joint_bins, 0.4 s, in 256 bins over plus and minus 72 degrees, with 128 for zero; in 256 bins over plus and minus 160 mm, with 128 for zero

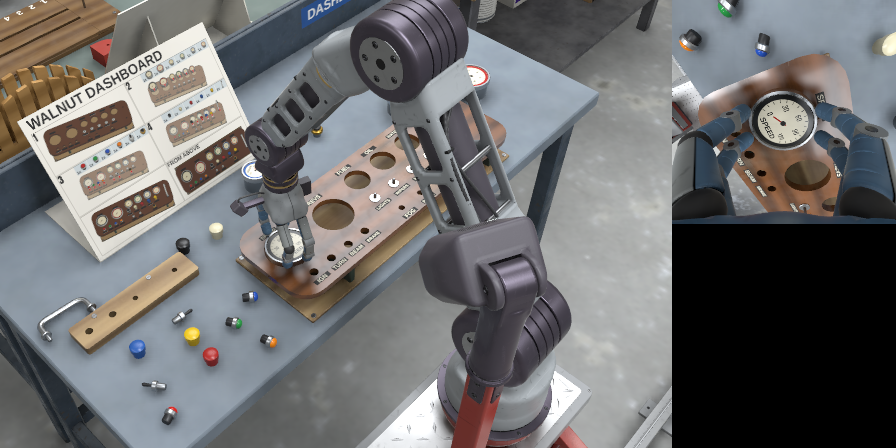R joints -1 25 121 0 35 20, 722 11 89, -1 0 -100, 95 -32 -1, 71, tips 19 -44 147, 18 43 146, -18 45 147, -18 -46 146. Torso joints 441. Base. Camera -2 627 1184, 47 -48 -74, -72 -69 0

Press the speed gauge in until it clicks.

128 127 128 127 129 129 111 128 132 128 128 125 128 128 124 128 128 133 128 128 128 128 128
